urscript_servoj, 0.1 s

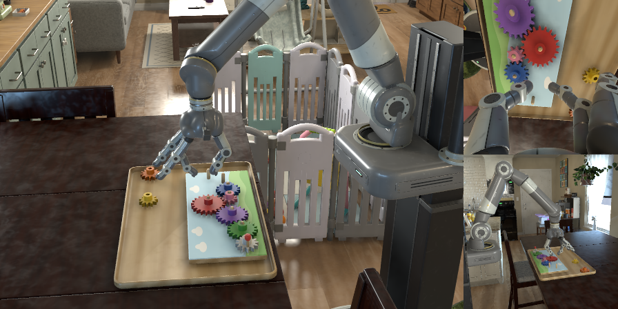R joints 4 19 -11 117 -8 51 -24, 538 -106 100, 0 0 -100, 99 -13 0, 30, tips 0 -28 176, 30 114 166, 0 25 178, -30 121 160. Torso joints 810. Base. Camera 815 1259 845, -22 -86 -45, -97 26 -1
servoj([0.0662, 0.3272, -0.1884, 2.0412, -0.1346, 0.8863, -0.4194])
rq_move(206)
set_thumb([0.000, -0.028, 0.176])
set_index([0.030, 0.114, 0.166])
set_middle([0.000, 0.025, 0.178])
set_ring([-0.030, 0.121, 0.160])
set_torso([0.810])
set_base([0.000, 0.000, 0.0000])

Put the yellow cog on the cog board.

servoj([0.0761, 0.4251, -0.1751, 1.8859, -0.1431, 0.9533, -0.4492])
rq_move(204)
set_index([0.030, 0.120, 0.161])
set_ring([-0.030, 0.124, 0.158])
set_base([0.000, 0.000, 0.0002])
